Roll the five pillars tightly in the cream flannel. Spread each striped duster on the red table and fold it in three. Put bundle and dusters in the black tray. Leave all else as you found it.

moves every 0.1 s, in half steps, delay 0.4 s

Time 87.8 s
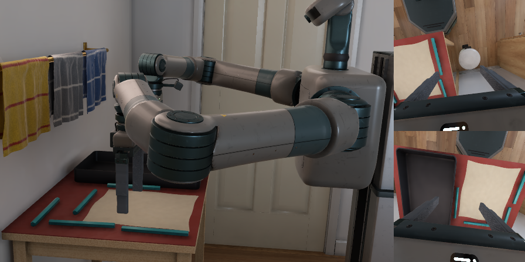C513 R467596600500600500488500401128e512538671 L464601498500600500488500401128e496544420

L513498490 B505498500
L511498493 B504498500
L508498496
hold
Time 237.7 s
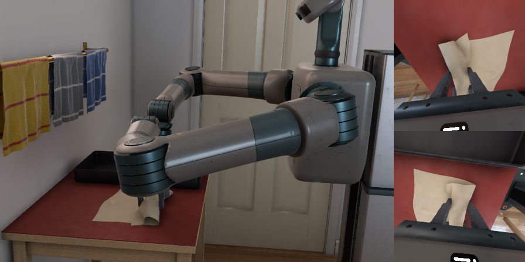C513 R474628578498599486599500488048e502548667 L471627557504594534401500512050e479563450

R442498513508500499500 L436500494479500501500
R436504514508500499495 L431504495478500503495
R433506514508500499500e480494467 L430506496476500504500
R433506514510500500495 L428506495476500504495
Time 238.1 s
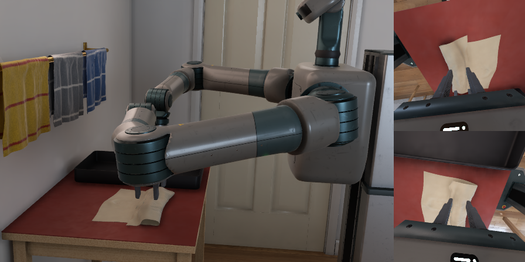C513 R470621580498599489599501488037e502542666 L466620553503596529401500511037e478556450

R432504513510500500500 L428506495476500504500e480478568
R432504513510500500496 L428506495476500504496e482476569
R436510514508498499500 L432510496476500504500
R443518512507498501500 L438518495479500504500
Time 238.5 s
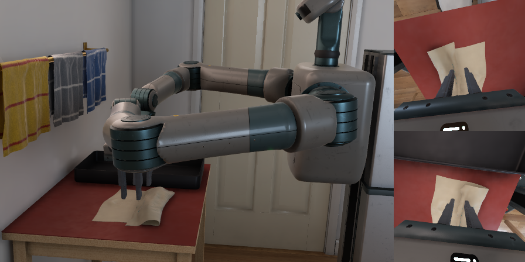C513 R459622583499600493599500488027e499541661 L454621553502599516401500512027e474553459

R454532510 L451532498485500503500
R465544506504500501500 L463546499
R478548503 L476550499
R484542501 L483544499
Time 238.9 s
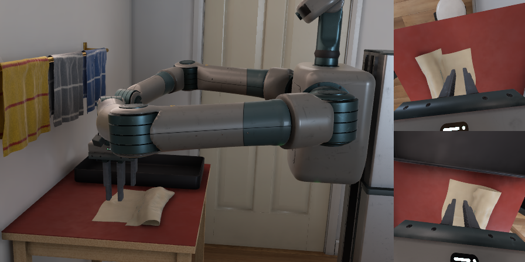C513 R448624585501600498599499489023e495542655 L443623552501600503401501512023e471549470

R492528501 L492528501
hold
hold
hold
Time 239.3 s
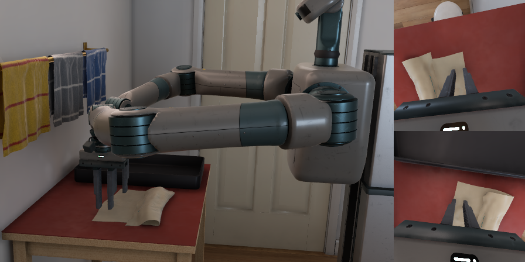C513 R443630586501600500599499489023e494545652 L438630552501600500401501512023e471552474

hold
R503500500 L501500498
R503504500 L501504498
L501506498
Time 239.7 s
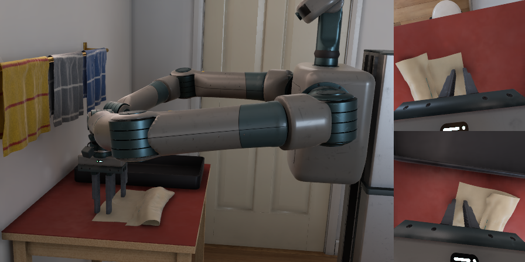C513 R442633586500600500599500489023e493548651 L437633552500600500401500512023e471554475

R503506500 L503508500
hold
R503504500500500500500 L501506498
hold
L501504498
hold
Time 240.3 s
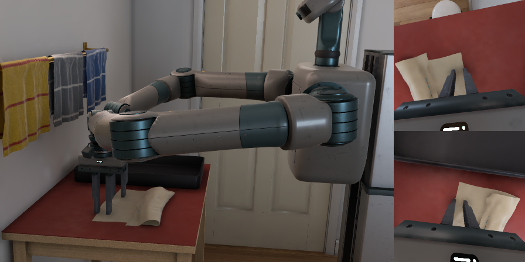C513 R442633586500600500599500489023e493548651 L437633552500600500401500512023e471555475

R503506500
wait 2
R503506500500500500495 L503504500500500500494
R506504499 L504504498
R506504499500500500495 L507506498500500500490
R508504499 L508504499
R508504499500500500497 L510504497500500500490
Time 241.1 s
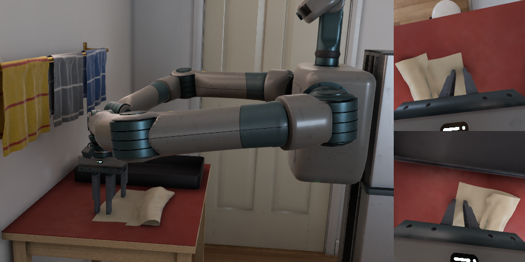C513 R442633586500600500599500489020e494548652 L437633552500600500401500512023e471555475

R510504500 L510504497500500500496
R510504500500500500495 L511504499500500500493
R510504500501500498495 L511506499
R510504500 L511504499498500499495
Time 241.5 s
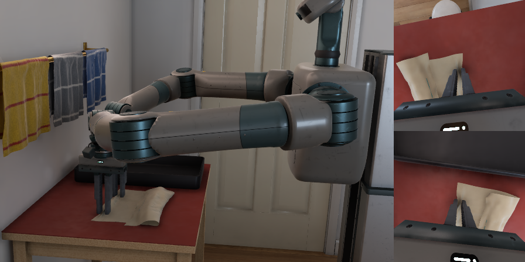C513 R443633586499600500599501489010e494548652 L437633552499600500401499512013e471555475

R510506500
L508506499
R506504499
R504504501
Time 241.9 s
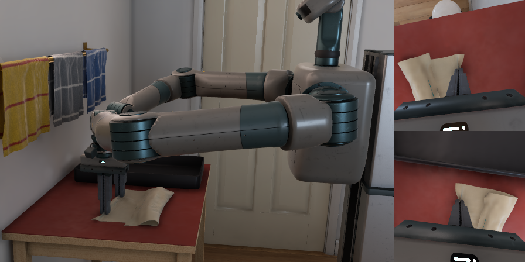C513 R444633586499600500599501489002e494548652 L438633552499600500401499512002e471555474

L504504498
hold
hold
R504498501 L507498498
R507490501 L508490499
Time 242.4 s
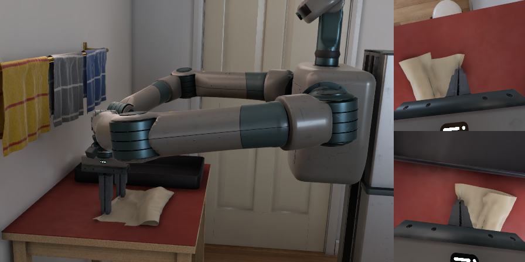C513 R444633585500600500599500489002e494548652 L439633552499600500401499512002e471555474

R510480500500500500500 L511480499
R513468500 L514468498502498501500
R517462498500500503500 L518464496
R518462496499500504500 L518462496502500504500
R518464496501500506500 L520464497501500506500
R520466497501500506500 L520464497501500506500
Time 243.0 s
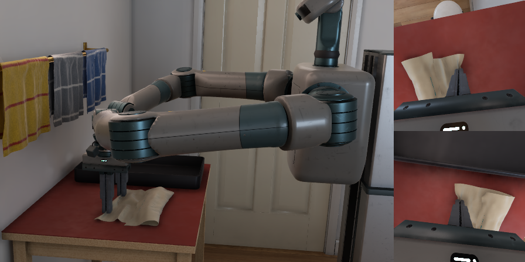C513 R445632586500600500599500489002e494547653 L440632552500600500401500512002e471554474

R521466499501500506500 L522466497501500506500
R524468498501500506500 L524468496501500506500
R525470497501500506500 L525468497499500507500
R526470495501500506500 L528470496499500507500
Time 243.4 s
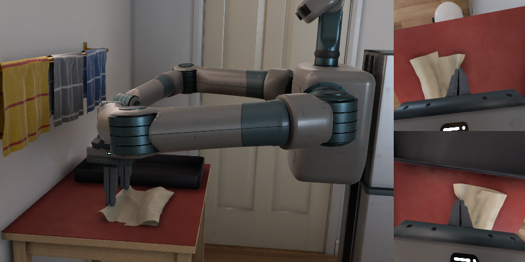C513 R448625585497600501599503489002e495543656 L443625552497600501401497511002e472550470

R527470498499500507500 L530472498499500507500
R527472498501500508500e507478511 L530472498501500506500
R528472496 L530472498501500506500
R529474495501500506500 L531474496501500506500
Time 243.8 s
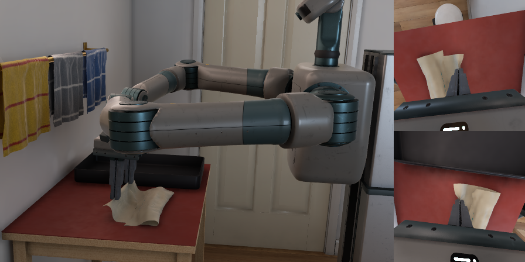C513 R451621585494600501599506489002e496541658 L446621551493600501401493511002e472548468

R531474496501500506500 L532476494501500506500
R532478497501500506500 L532478494501500506500e503482487
R534478496501500506500 L534478496501500506500
R534480496501500506500 L535480497501500506500
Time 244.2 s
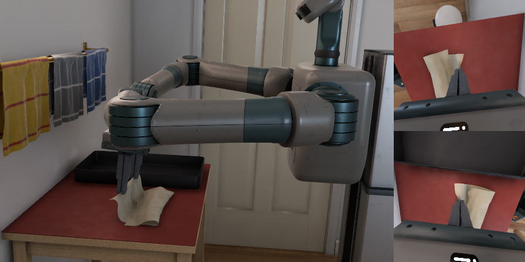C513 R456616584489599501599511489002e498537660 L451616551490599501401489511002e472545467

R535480497501500506500 L535480497501500506500
R535480497501500506500 L534480496501500506500
R535482497 L536480495501500506500
R536482495501500506500 L536482495
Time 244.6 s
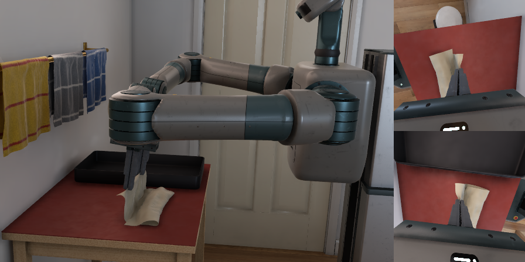C513 R461612584486599502598514489002e499534661 L456613550486599502402486511002e473542465

R536484495 L536484495499500504500
R536484495501500506500 L536486495499500504500
R531488496 L531488496501500506500
R522490497500500503500 L525490497
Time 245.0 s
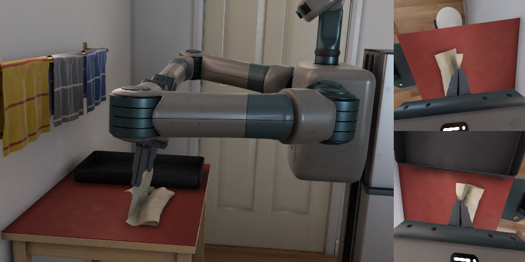C513 R467609583482598502598518489002e500531663 L462609549482598502402482511002e473540463

R514492498
hold
hold
hold
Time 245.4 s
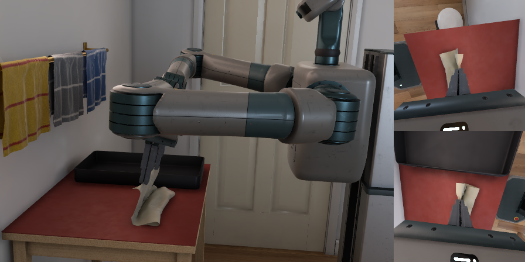C513 R472607583480598502597520489002e501530664 L467607549480598502403480511002e473539463

hold
hold
hold
hold
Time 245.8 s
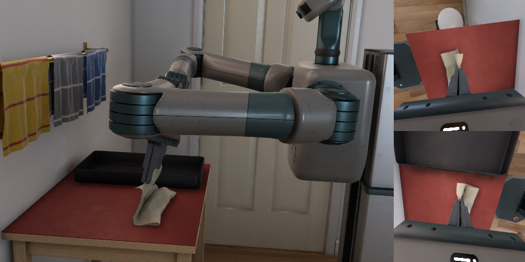C513 R473607582480598502597520489002e501530664 L468607549480598502403480511002e473538463

L503498500
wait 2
R507496498 L506494499
R512492497500500503500 L511490499500500503500
R520486497 L520486497
R525482497 L525482497
R530480498 L528480496
R530480498502500501500 L531478496499500502500
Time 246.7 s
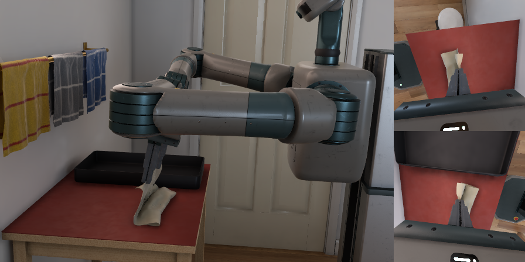C513 R473607582480598502597520489002e501529664 L468607549480598502403479511002e473538463

R530480498 L531480496
R531482496500500503500 L531484496
R534486496e504484498 L534486496500500503500
R536490495 L534490496e502486501
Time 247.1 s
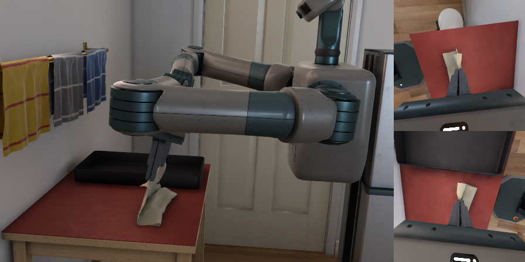C513 R477604582478598502597522489002e501527664 L472604548478598503403478511002e473536463

R536492495 L536492495e500490503
R535492497502500501500 L536492495
R535496497 L536496495
R534498496500500503500 L535498497499500502500
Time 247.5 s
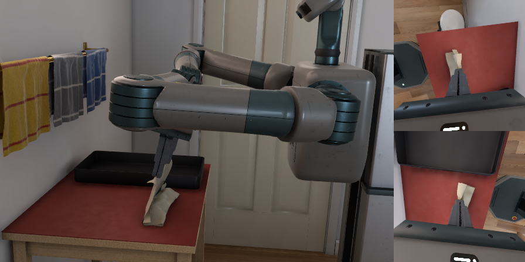C513 R481602581477597503597523489002e502526663 L476602548477597502403477511002e473535464

R535502494 L534502496500500503500
R534506496 L534506496
R534510496 L534510496
R534510496502500501500 L534512496500500503500
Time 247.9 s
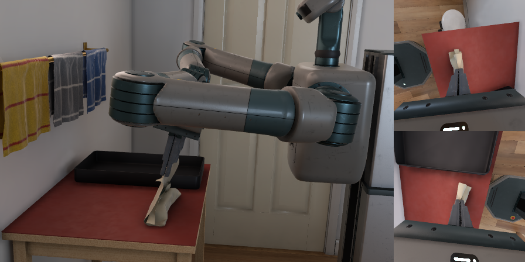C513 R486601581476597503597524489002e502523663 L482601547476597503403476511002e473533465

R530510498 L528510496
R524506498 L522506497
R514504498 L516502499
hold
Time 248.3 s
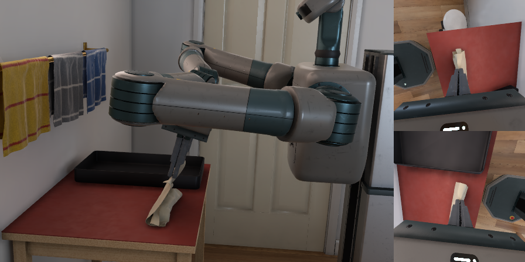C513 R492602580475597503596525489002e501524661 L488602546475597503404475511002e473533467

R504500498 L506500499
R504498498499500502500
hold
R503498500
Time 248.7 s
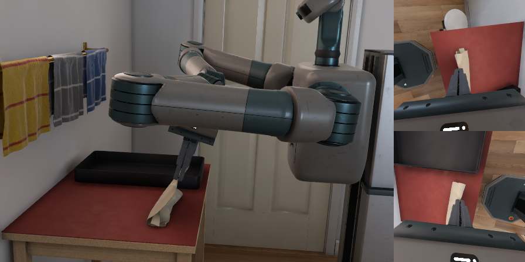C513 R496603580475597503596525489002e500524660 L491603546474597503404474511002e472534468

hold
hold
hold
hold
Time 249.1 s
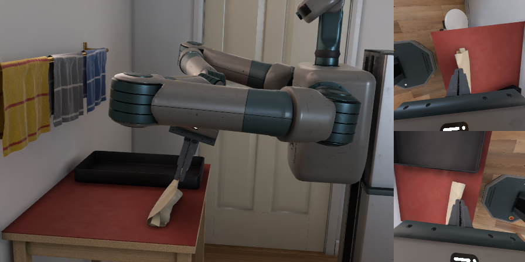C513 R496603580474597503596526489002e500524660 L492603546474597503404474511002e472534468

hold
hold
R507504498501500498500 L506504499
R514510498501500496500 L513512500500500497500
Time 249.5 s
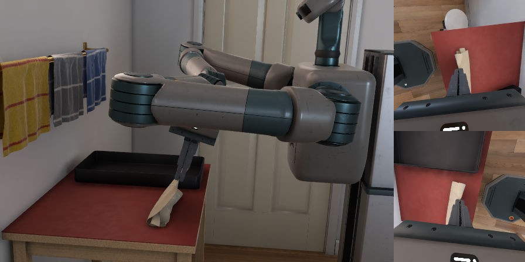C513 R496603580474597503596526489002e500525660 L492603546474597503404474511002e472534468

R522520497501500493500 L520520497499500492500
R525526497499500492500 L525526497499500489500
R528530496499500489500 L528530496499500489500
R529530495499500489500 L528532496499500489500
R528532496498500486500 L525534497500500487500
R525536497498500486500 L522536497498500486500
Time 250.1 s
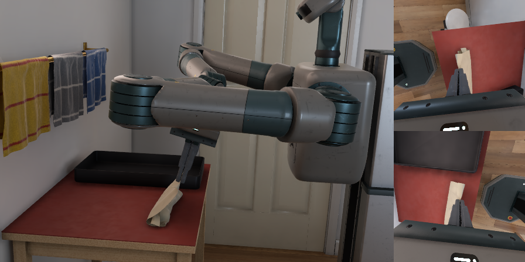C513 R498605580476597503596524489002e499526659 L493605546476597503404476511002e472535469

R521538499497500485500 L521538496499500484500
R518538499497500485500 L520538497499500484500
R517538498498500486500 L516538499498500486500
R514540498498500486500 L513538500498500486500
